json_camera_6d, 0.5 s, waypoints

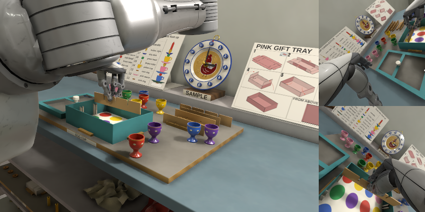R -162 -33 882, 3 95 31, 65 -25 72, 0, tips 17 43 134, 26 57 136, 7 58 135, -11 47 60. L -433 -184 1078, -7 96 29, -93 4 -37, 104, tips 9 10 133, 25 -112 135, 6 -113 135, -11 -113 131. Camera 349, 7 -95 -29
{"right": {"position": [-0.162, -0.033, 0.882], "rotation": [-0.760, -0.182, 0.623, 0.649, -0.254, 0.717], "gripper": 0.000, "thumb": [0.017, 0.043, 0.134], "index": [0.026, 0.057, 0.136], "middle": [0.007, 0.058, 0.135], "ring": [-0.011, 0.047, 0.060]}, "left": {"position": [-0.433, -0.184, 1.078], "rotation": [0.367, 0.292, -0.883, -0.928, 0.043, -0.371], "gripper": 0.104, "thumb": [0.009, 0.010, 0.133], "index": [0.025, -0.112, 0.135], "middle": [0.006, -0.113, 0.135], "ring": [-0.011, -0.113, 0.131]}}

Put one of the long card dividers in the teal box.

{"right": {"position": [-0.161, -0.019, 0.885], "rotation": [-0.759, -0.226, 0.610, 0.651, -0.256, 0.715], "gripper": 0.000, "thumb": [0.018, 0.058, 0.129], "index": [0.023, 0.047, 0.133], "middle": [0.006, 0.052, 0.132], "ring": [-0.011, 0.046, 0.061]}, "left": {"position": [-0.433, -0.184, 1.078], "rotation": [0.367, 0.292, -0.883, -0.928, 0.043, -0.371], "gripper": 0.104, "thumb": [0.009, 0.010, 0.133], "index": [0.025, -0.112, 0.135], "middle": [0.006, -0.113, 0.135], "ring": [-0.011, -0.113, 0.131]}}
